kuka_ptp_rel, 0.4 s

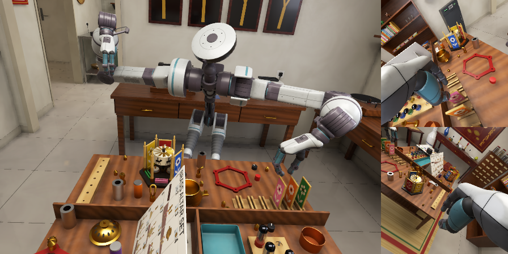R joints 8 80 84 124 108 -103 13, 423 -476 1154, 0 0 -100, 94 34 0, 24, tips 21 35 153, 30 80 155, 6 81 154. L joints 137 72 -92 95 123 -74 -53, 712 399 942, 0 -1 -100, -28 96 -1, 20, tips 21 -38 153, 30 -78 154, 6 -78 154. Torso joints 269. Base. Camera 1547 155 1475, -88 -15 -44, -21 97 8

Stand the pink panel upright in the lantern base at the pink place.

R: PTP_REL {A1 -0.05, A2 0.11, A3 -0.07, A4 0.01, A5 -0.03, A6 0.08, A7 0.08}
L: PTP_REL {A1 -1.09, A2 0.07, A3 0.08, A4 -0.26, A5 0.02, A6 0.46, A7 -1.28}
L: GRIP(19.9)
